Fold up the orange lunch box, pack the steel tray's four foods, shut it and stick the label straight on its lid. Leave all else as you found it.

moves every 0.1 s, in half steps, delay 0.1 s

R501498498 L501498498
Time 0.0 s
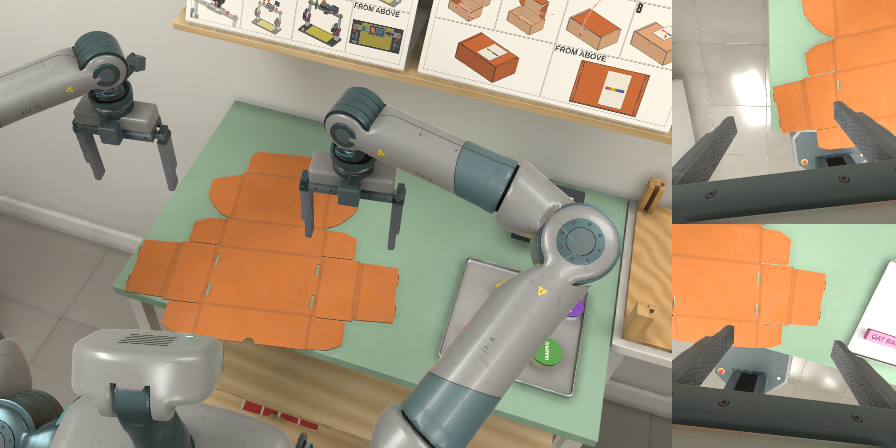C550 R506736440500600500598500482128e577682394 L409740475500600500598500482128e337687433

R501494498 L501494498
R501482498e498486504 L501480498e503484503
R499464497e498466504 L499462497e503466503
R499444497e498450504 L499444497e504450502
R500432496e497442501 L500432496e505442502
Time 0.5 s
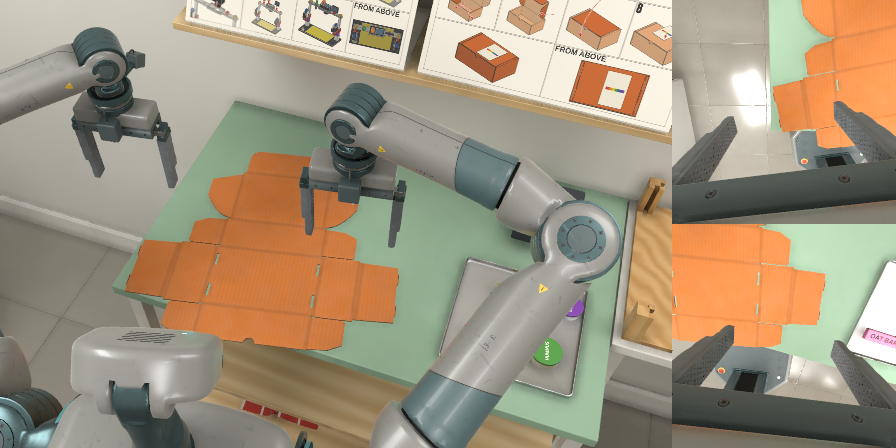C550 R506734440500600500598500482128e576680394 L409737475500600500598500482128e337685433

R502432496e497442501 L500432496e505442502
R501436498e497444503 L501436498e505444502
R501444498e498448504 L501444498e503448503
R499446497e498450504 L501446498e503448503
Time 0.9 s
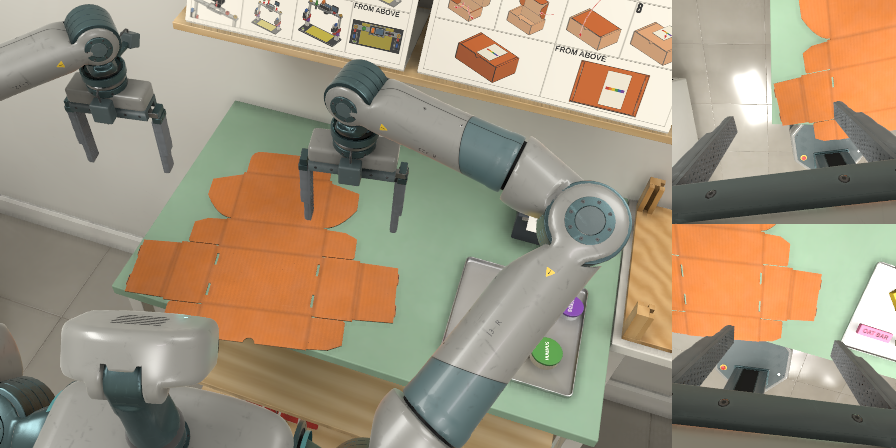C550 R506723440500600500598500482128e576670394 L409727475500600500598500482128e337676432

R499448497e500450504 L501448498e503450503
R499458497e502454505 L499456497e500452504
R501472498
hold
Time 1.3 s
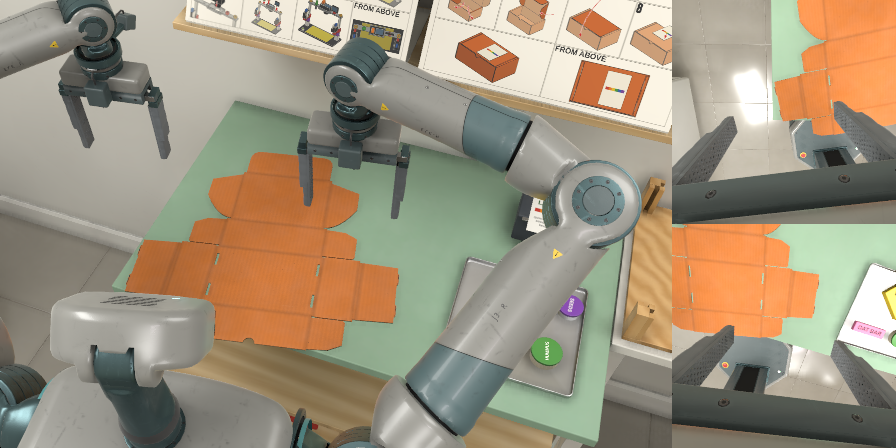C550 R506715440500600500598500482128e576662394 L409718475500600500598500482128e337667433

R501496498 L501496498
hold
hold
hold
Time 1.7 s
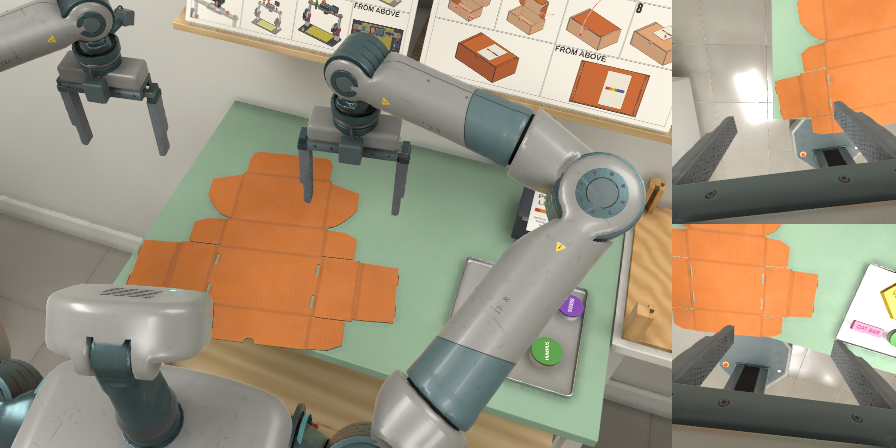C550 R506714440500600500598500482128e576660394 L409717475500600500598500482128e337665433

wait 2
L504500495499498497500
L512506492498496495500
L521512487495494491500
L530520482490490487500
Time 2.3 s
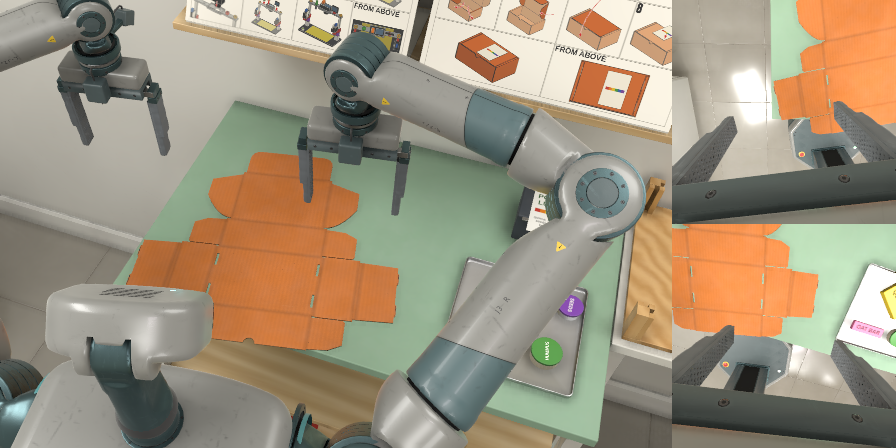C550 R506714440500600500598500482128e576660394 L410717475501600499599499483128e337665433

L541524477486486483500e500516509
L550528472481480479500e499516508
L562530464478476475500e498522510
L571532459474472471500e494530513
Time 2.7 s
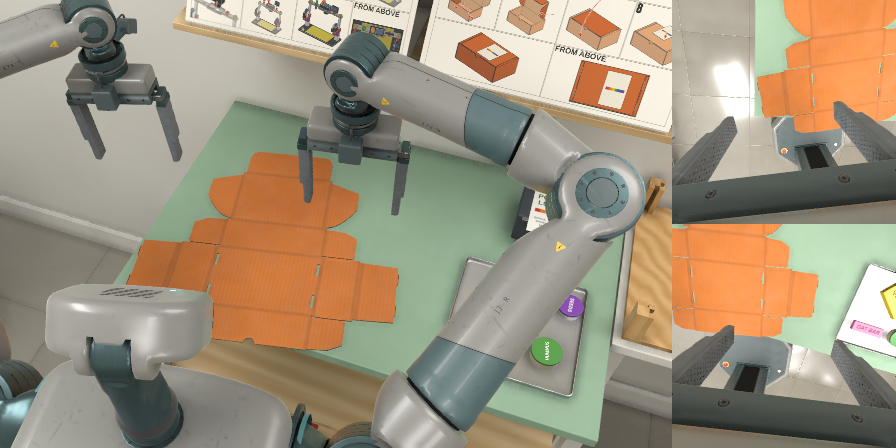C550 R506714440500600500598500482128e576660394 L416721472510599493599489490128e337668434

L577532453468466468500e494536515
L585528450463462466500e492540514
L592522446455454463500e490544513
L598514447449448462500e490548513
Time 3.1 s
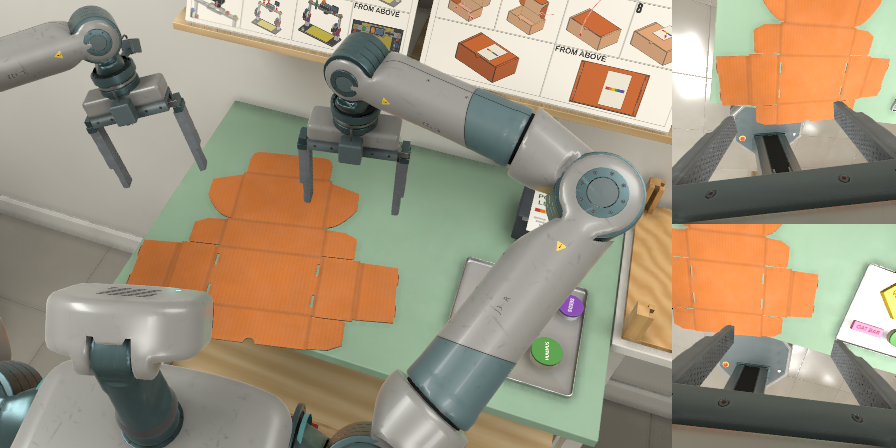C550 R506713440500600500598500482128e577660394 L428727465529594480596473511128e336672436

L601506450440442463500e486550511
L601498455433438464500e489556515
L600490466423434466500e489560515
L597482478415428469500e486562511
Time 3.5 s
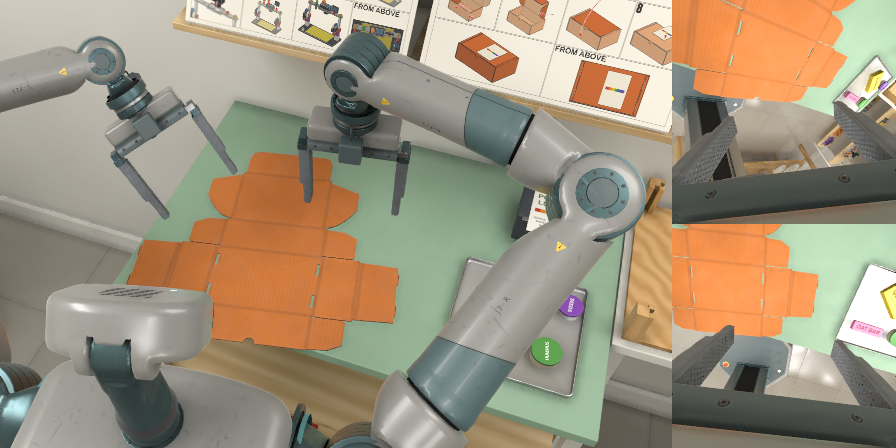C550 R506713440500600500598500482128e577660394 L444729457554577467580465549128e334679437

L591478497406424471500e485564509
L583476515398420474500
L572480536390418477500
L560486557384414481500
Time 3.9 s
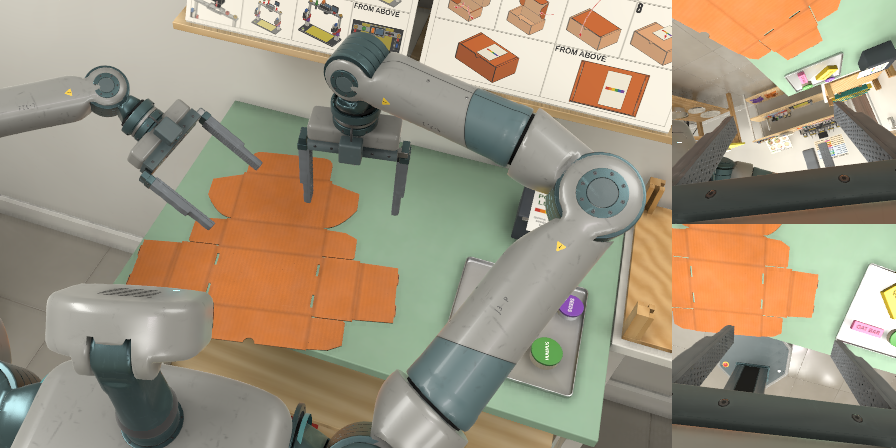C550 R506714440500600500598500482128e577660394 L459726455580548463547490588128e331689439

L548492578378414485500
L535500599373414485500
L524510613369414486500
L509524624366414487500
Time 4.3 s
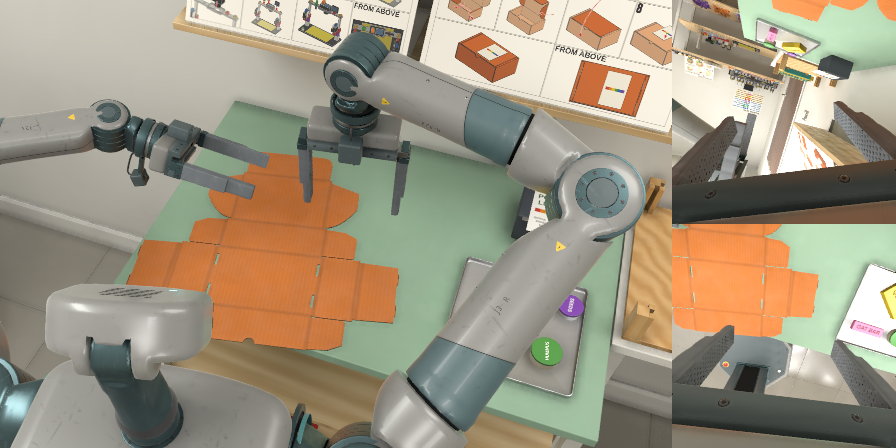C550 R506713440500600500598500482128e576660394 L468725467596521483504549587128e329698439

L493542628364414486500
L475564625363414488500
L461588614363414488500
L446612597363414488500
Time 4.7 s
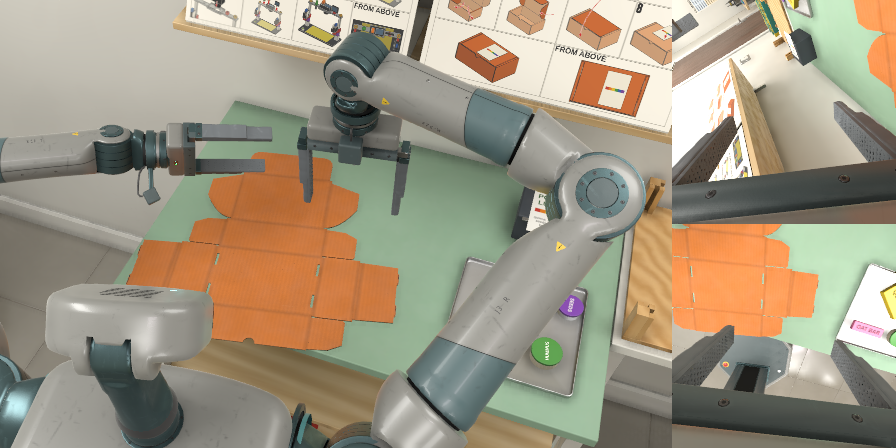C550 R506714440500600500598500482128e576660394 L469730487597514518482595524128e327705439

Re498502505 L436632576365414488500e499534502
L428642554367412489500
L425638532375412491500
L427622511383414492500e511512509
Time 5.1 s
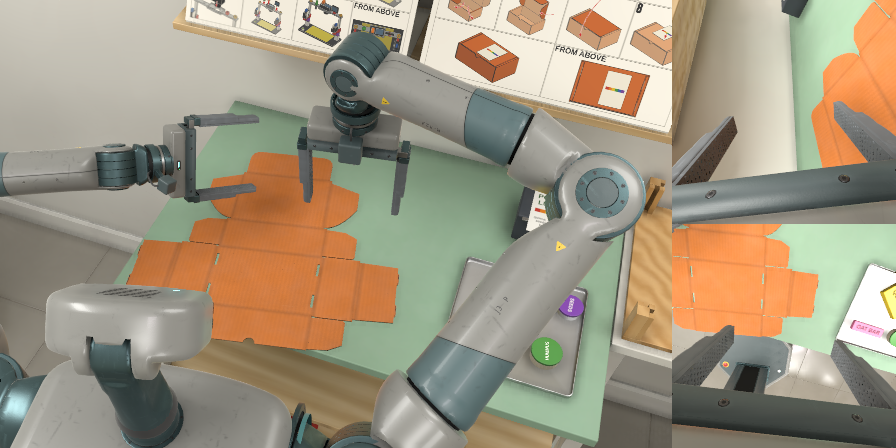C550 R506713440500600500598500482128e576660395 L459750501583533545496583445128e327710438

L432598496391418493500
L441572485402420494500
L448550475410422495500
L454536465418424497500
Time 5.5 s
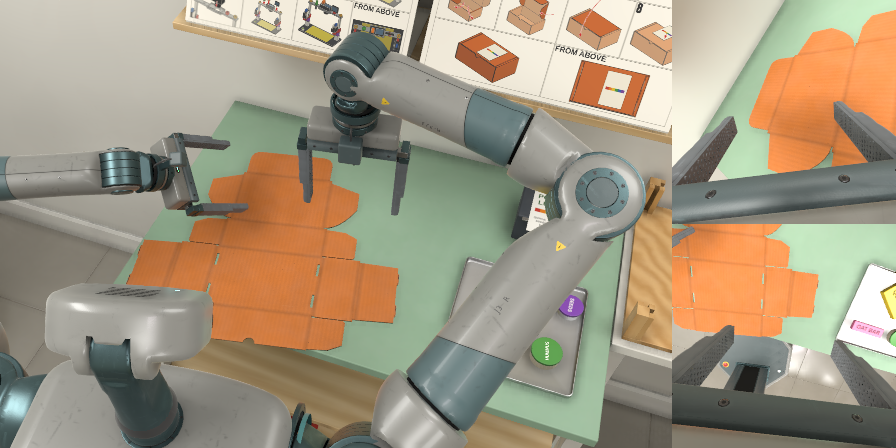C550 R506714440500600500598500482128e577660395 L448767503563560549535534413128e328712439

L457524455426428500500
L458516446431430502500
L461510439437434505500
L463504435442438507500e522488514
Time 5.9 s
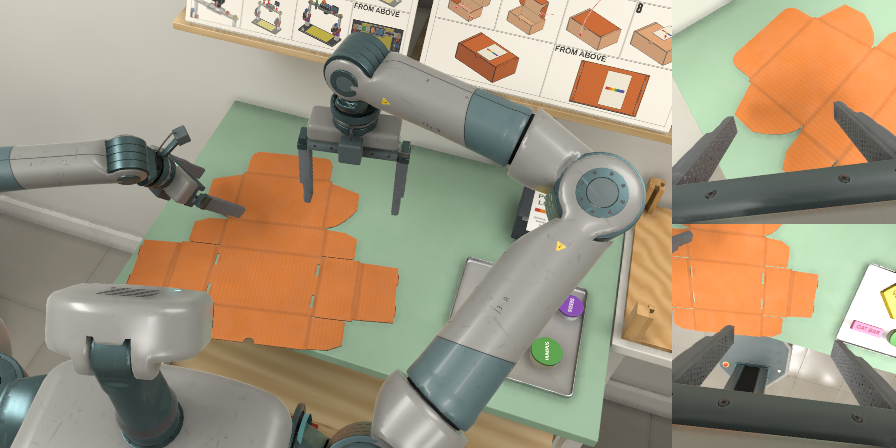C550 R506713440500600500598500482128e576660395 L440773497545580540570497428128e331709441

L464500434446442509500e522492514
Re499502502 L465496432451448511500e522492514
L466492433455452513500e525486513
L469490436460456515500e523488512
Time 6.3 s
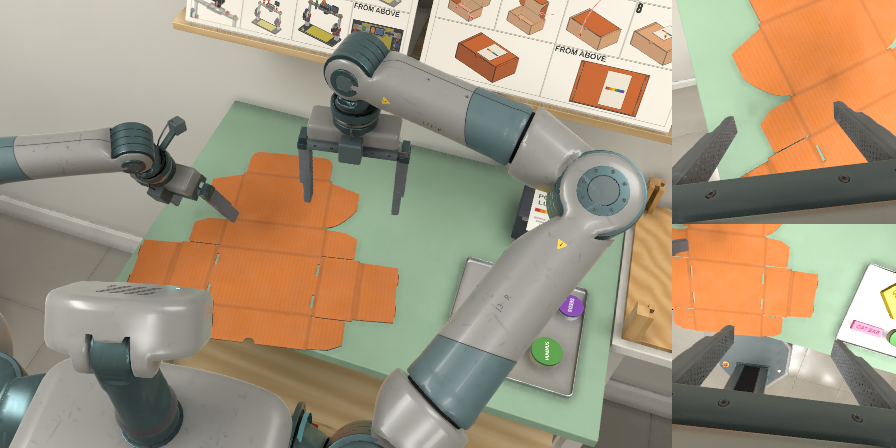C550 R506713440500600500598500482128e577659395 L434773486530592526590482460128e333707443

L472486440465462515500e521490512
L474484445469466515500e517490510
L476484450475472513500e512496507
L478484455479476513500
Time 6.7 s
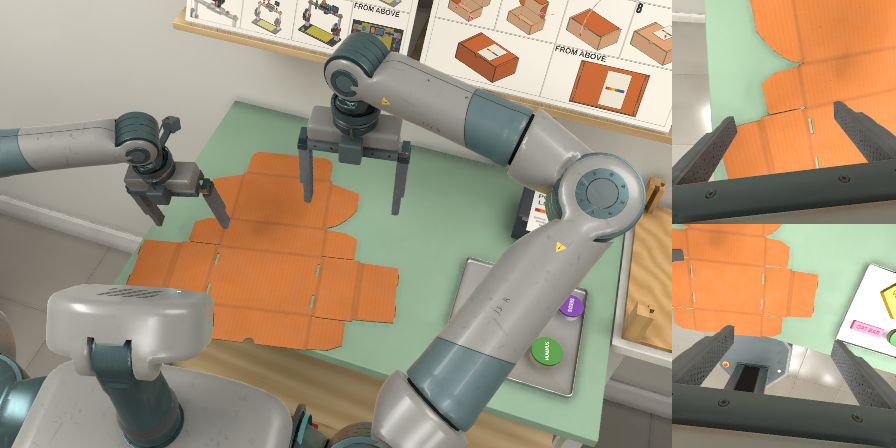C550 R506713440500600500598500482128e576660394 L429772476518598511598484485128e336705444

L482486461483480510500
L485488469487484510500
L488490477490488507500
L492492483493492506500
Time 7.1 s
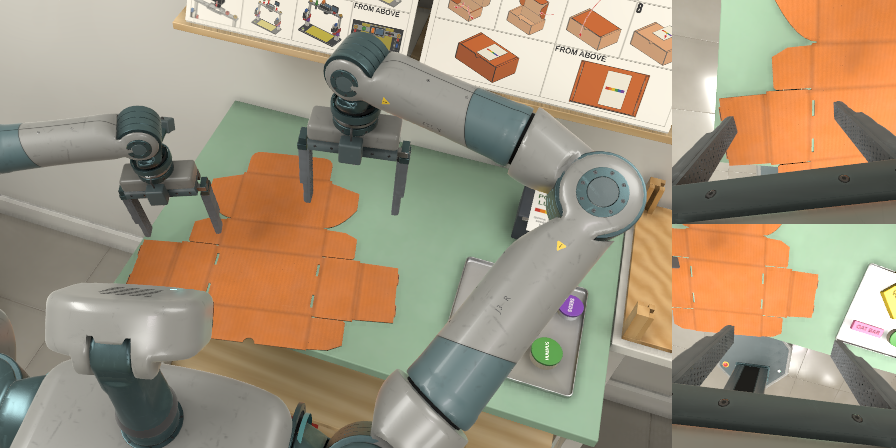C550 R506714440500600500598500482128e577659394 L426770470511599503599489499128e337704445

hold
hold
hold
hold
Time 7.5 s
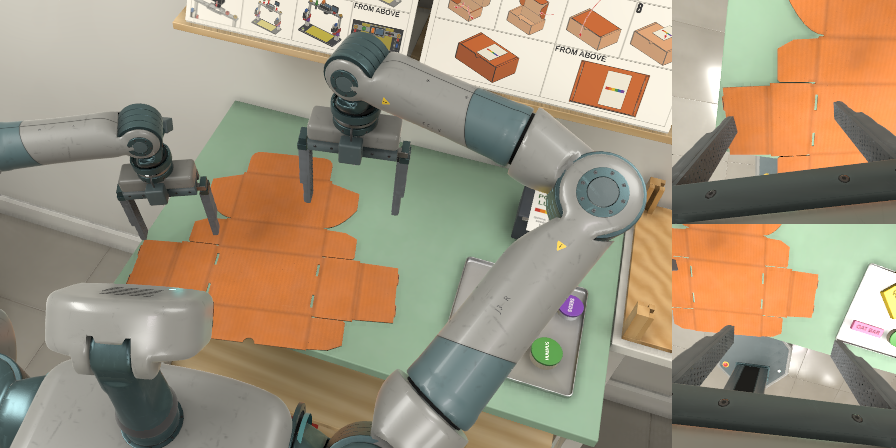C550 R506714440500600500598500482128e577659394 L425769468509600500600491503128e338703445

hold
hold
L500498496
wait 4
L501498498 B503508493
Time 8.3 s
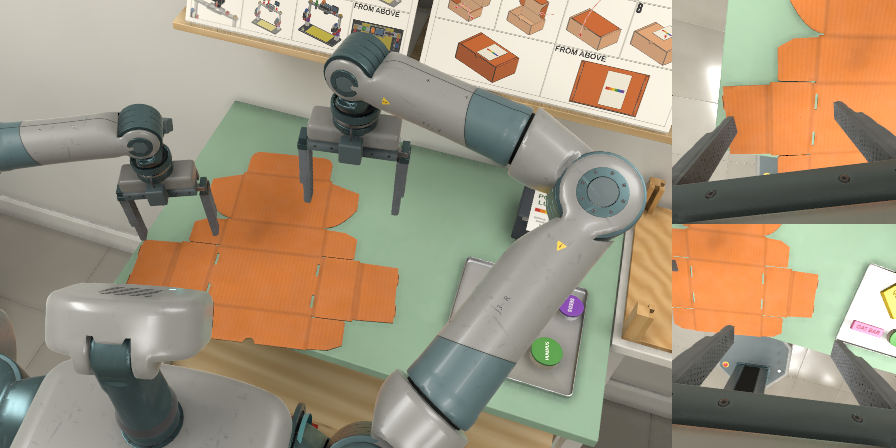C550 R506713440500600500598500482128e577659394 L425769468508600500600492503128e338703445

B508522479
B514535466
L492502503 B517543459
B518544459
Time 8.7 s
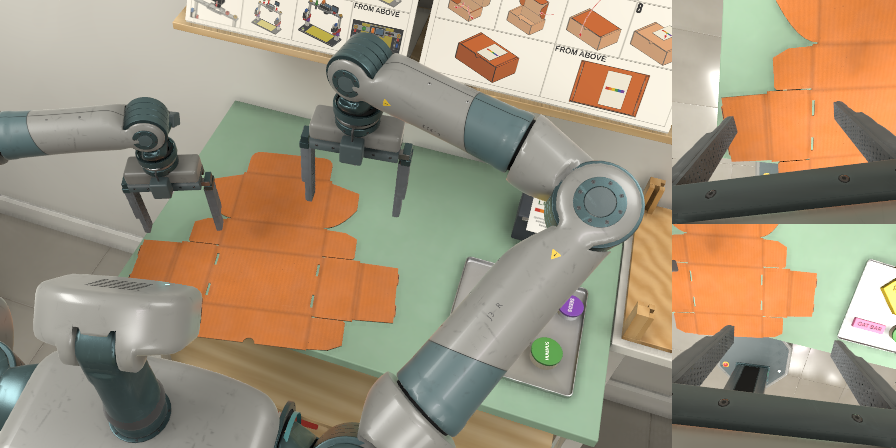C550 R506713440500600500597501476128e573660392 L427769473508600500600492497128e337703456

B515536465
B509522478
hold
hold
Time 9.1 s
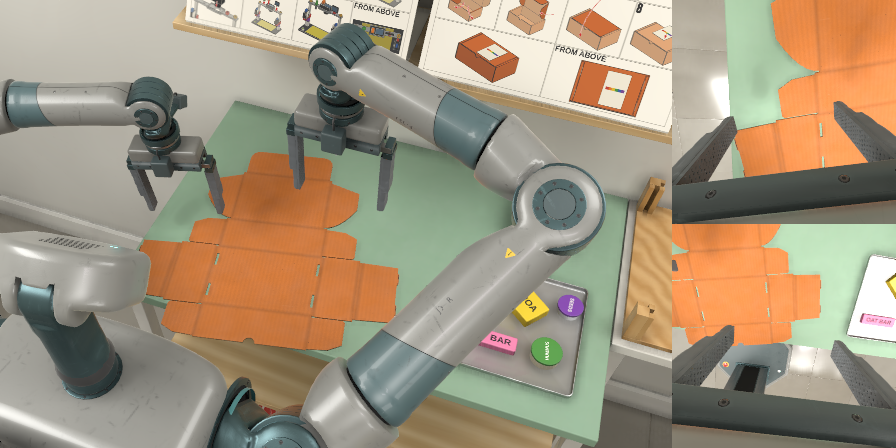C550 R501714445500600499594499467128e565659388 L426770485509600498599491487128e337703476

hold
hold
hold
hold
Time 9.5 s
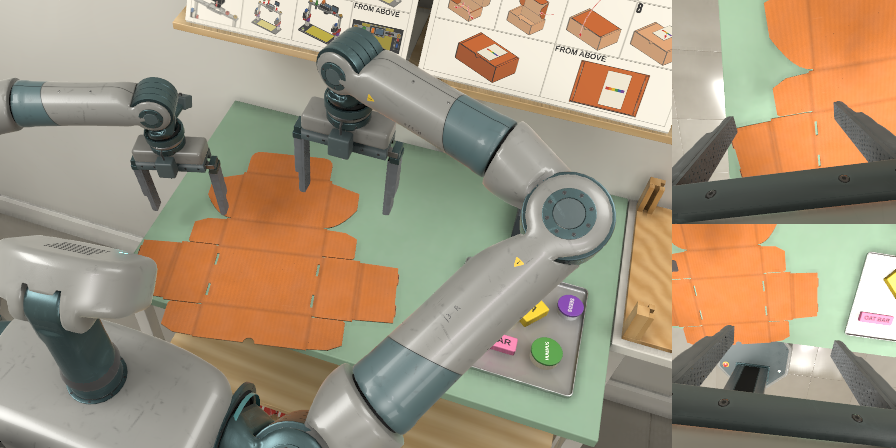C550 R503713443500600500594500466128e565659387 L428769484508600499599492487128e338703476

hold
hold
hold
hold
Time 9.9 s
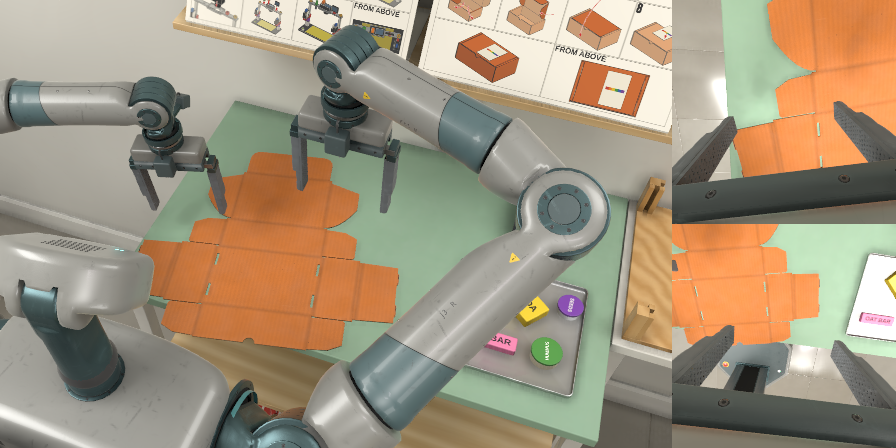C550 R503713443500600500594500466128e565659387 L428769484508600499599492487128e338703476

hold
R486544522508500497460 L503528497500500500460
R473588547516500494460 L508558497500500500460
R460626565521500492460e482542560 L512582497500500500460
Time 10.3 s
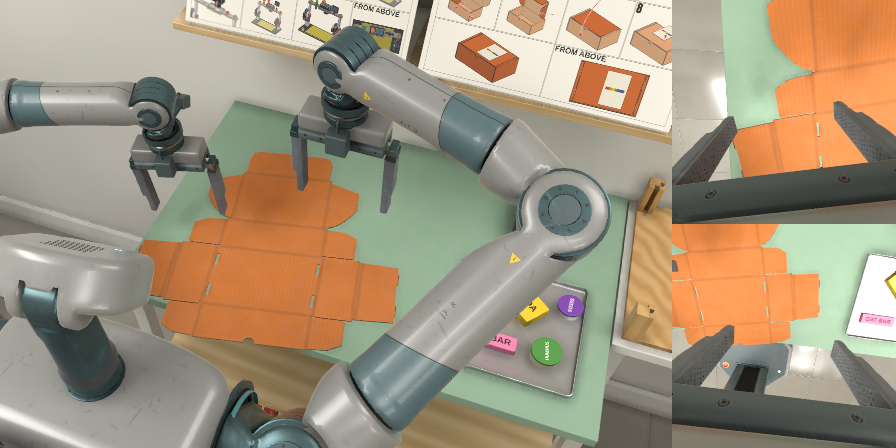C550 R502715444500600501594500466120e565660388 L428770484508600499599491487120e338703476

R456636575523500493461e477546566 L514584498500500500461
R454638574525500493500e474550569 L511562496
R455638572526498492500e469558574
R455638572527498492500e464564576
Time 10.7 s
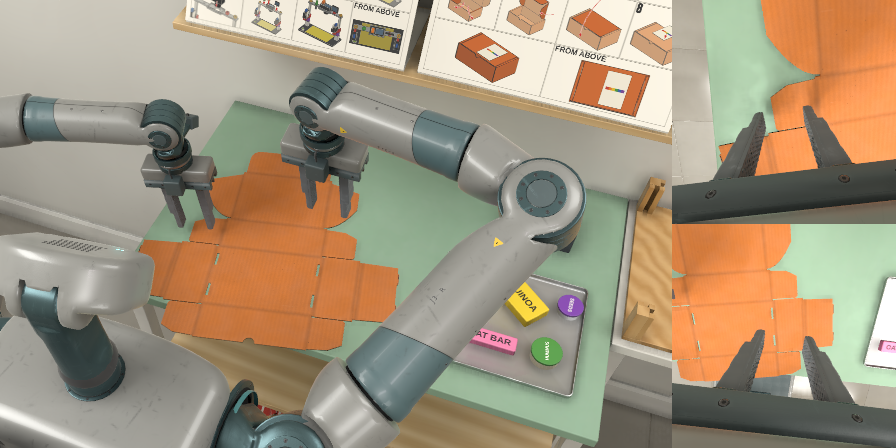C550 R496736456505599512594499466050e562667398 L430783484508600498599492487050e340710477

R454640574527498492500e459568578
R454640574527500492500
R456640570526500492500
R463646558520500494500
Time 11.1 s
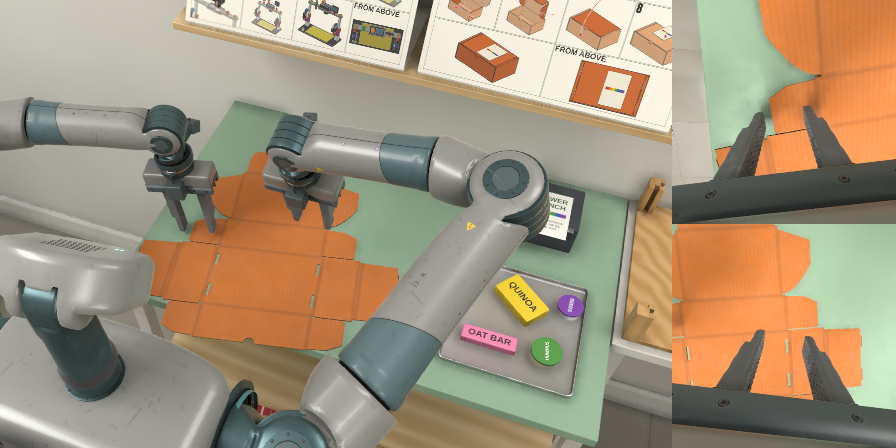C550 R489759468510596526594499466050e555677411 L430784484508600499599492487050e340711477

R473644541515498496500 L501498498
R486614522
R493574510506498501500
R499542502
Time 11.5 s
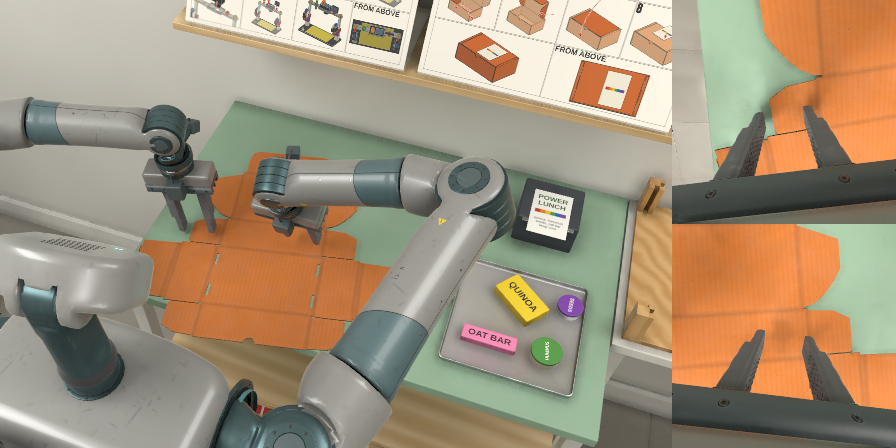C550 R484782476513593534594499467050e549691421 L430784484508600499599492487050e340711477

R500528500
R499518497
hold
hold
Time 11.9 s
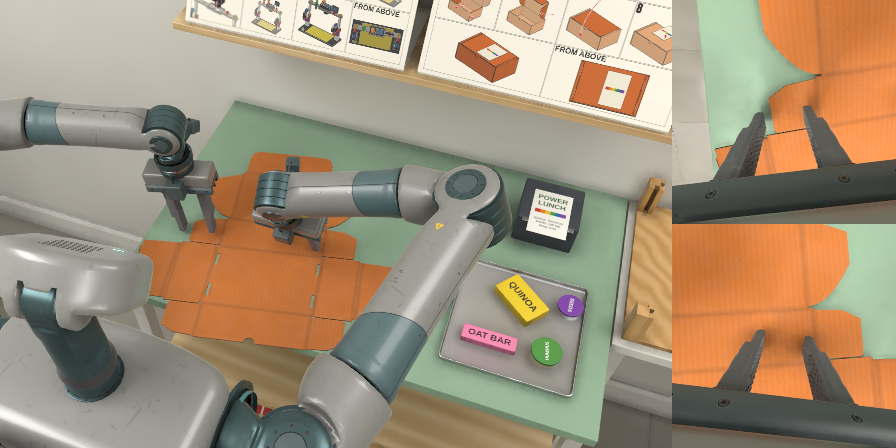C550 R484786477513592536594500467050e549695421 L430784483508600499599492487050e340711477

hold
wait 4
L499498502
hold
hold
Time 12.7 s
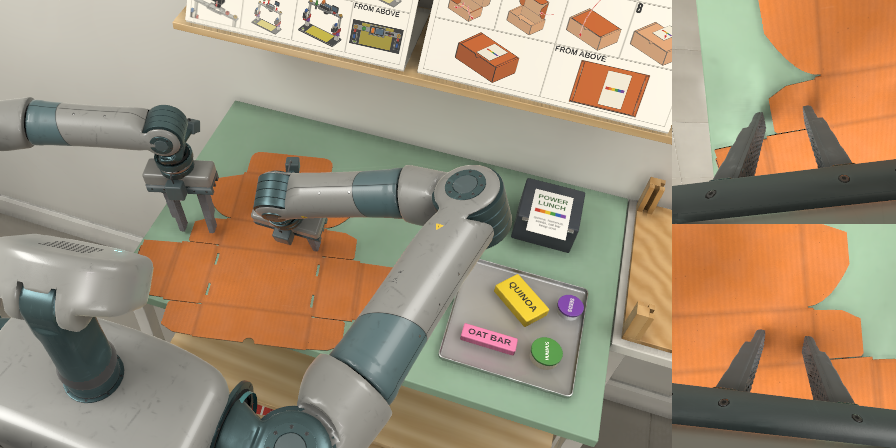C550 R484786477513592536594500467050e549695421 L430784484508600499599492487050e340711477

hold
L504504500
L507510499
L510516498
L512516499
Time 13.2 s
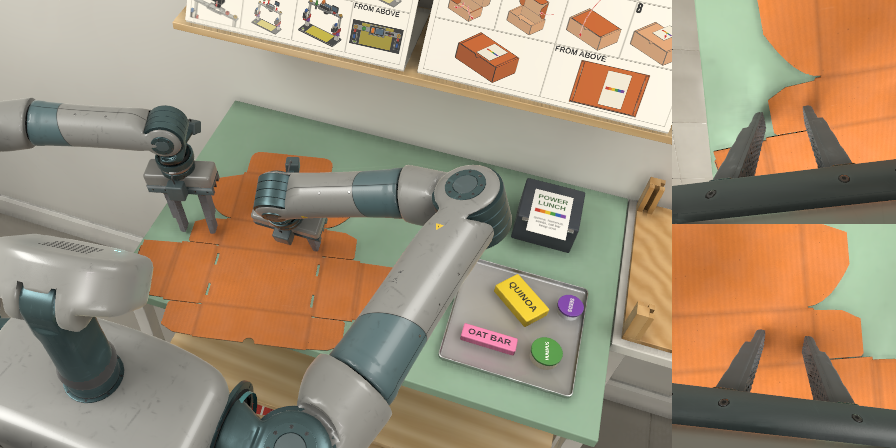C550 R484786477513592536594500467050e549695421 L431785484508600499599492487050e341712477

L516510498
L521504496
L519492497
L514482498
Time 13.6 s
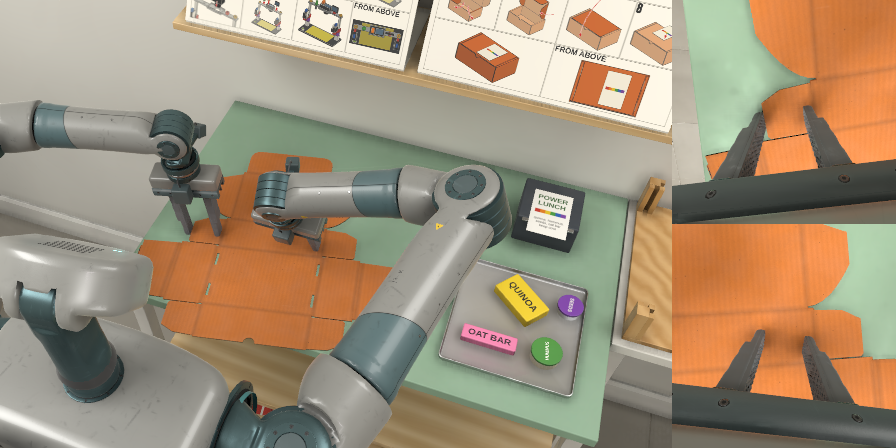C550 R484786477513592536594500467050e549695421 L433787484508600499599492487051e343713478

L514466498
L519456497
L526452496
L527454494500500496500
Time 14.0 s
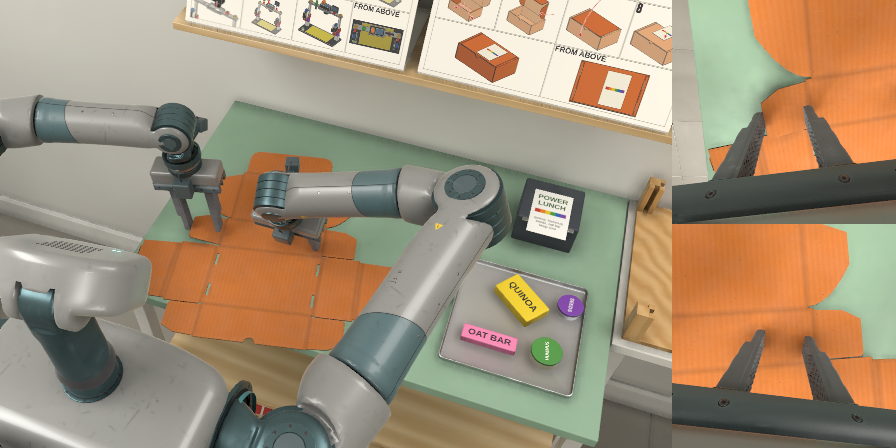C550 R484786477513592536594500467050e549695421 L433782484507600499599493487051e344711478

L505468498500500491500
L478488501500500485500
L463528504498500484500e433524479
L468558503e445534482
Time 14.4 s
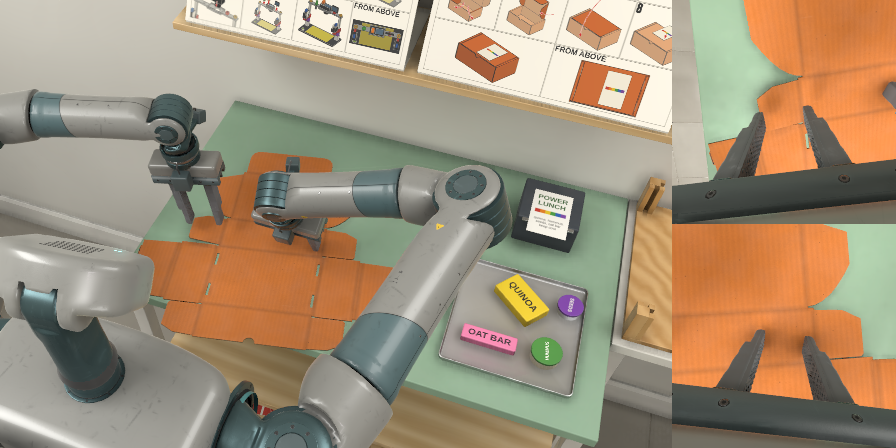C550 R484786477513592536594500467050e549695422 L434778483511599499599489487050e343709478

Re497506503 L487556501499500493500
L505538498
L516514498500500496500
L521502498499500493500
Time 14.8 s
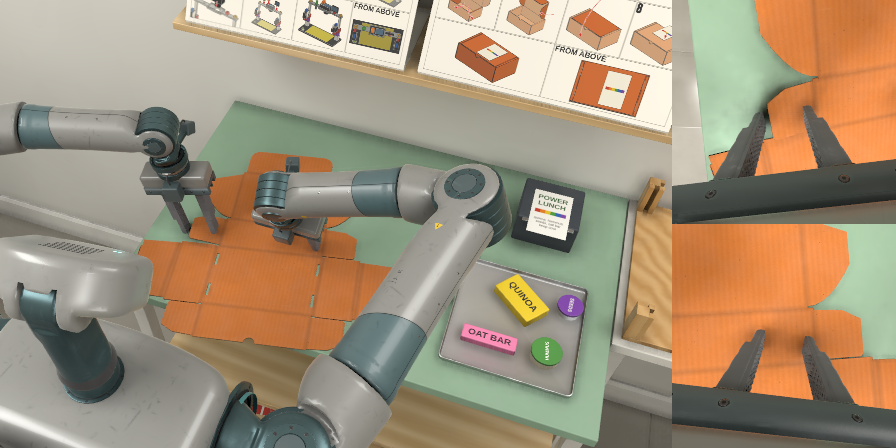C550 R484786477513592536594500467050e549694421 L431786484515599498598484487050e337713476

L519488497496500474500
L517474497491502452500
L512466499476508435500
L510464502463514427489
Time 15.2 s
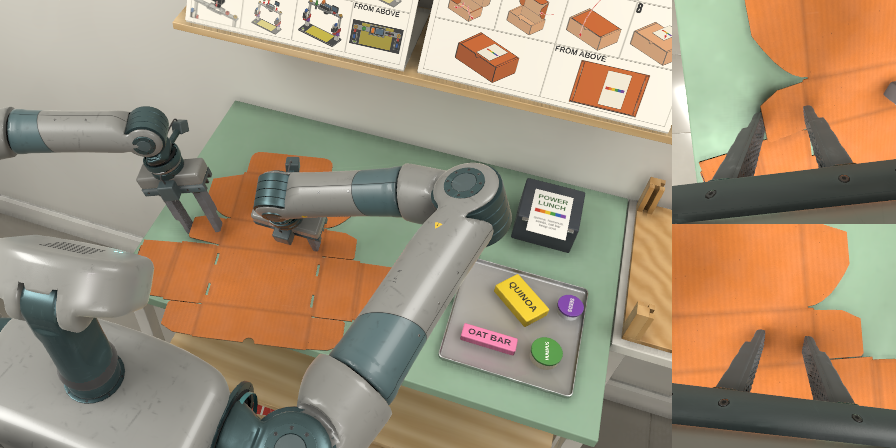C550 R484786477513592536594500467050e548694422 L434784484531595495594469488051e332716474

L511472509455520428500
L513484515455524434487
L513498515460526447500
L513510510467526461488
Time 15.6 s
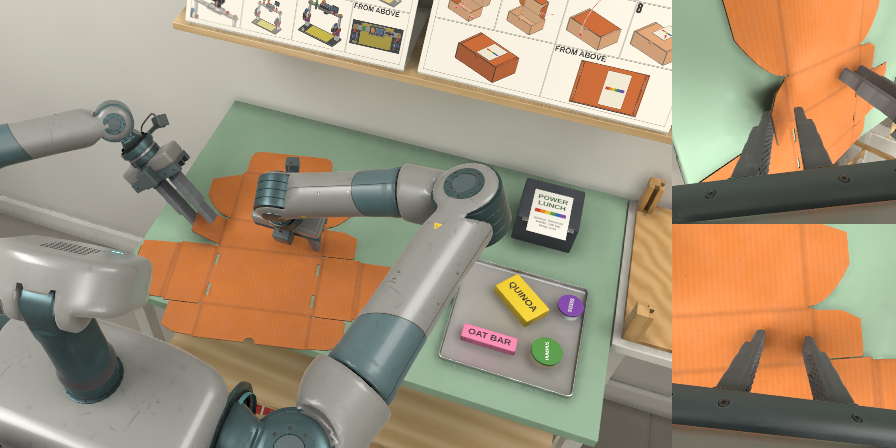C550 R484786477513592536594500467050e548694421 L435780485560573468574434490028e320727466

L511510505479518478500
L506506501490510489484
L503502499
hold
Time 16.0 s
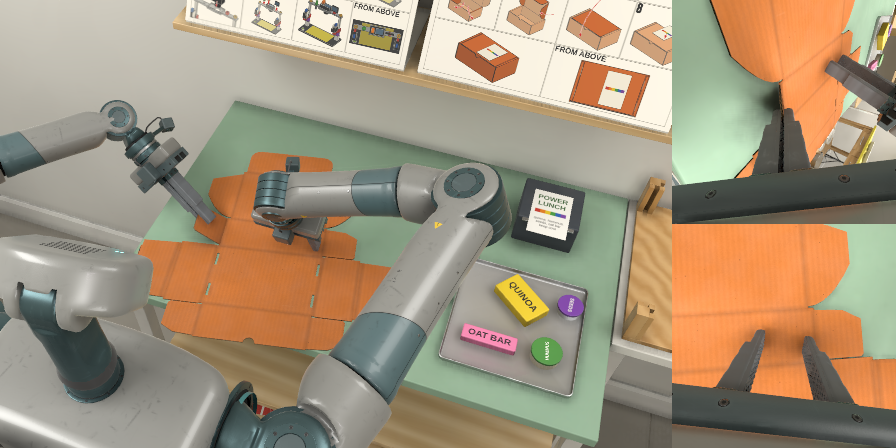C550 R484786477513592536594500467050e548694421 L436782486566560454564423492002e323735467

hold
hold
R501478498
R508442497498504505500 L504500502
R543426486499518526500 L513500519499506502500
